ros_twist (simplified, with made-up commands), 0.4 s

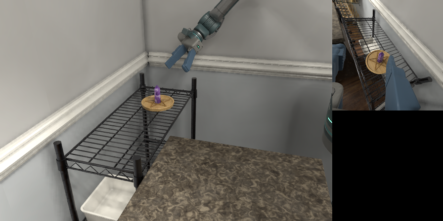R 776 -80 155, 52 62 -58, 77 -64 1, 90. Camera 401 1020 526, 30 -84 -45, -95 -33 -3

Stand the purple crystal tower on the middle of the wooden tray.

finished: true
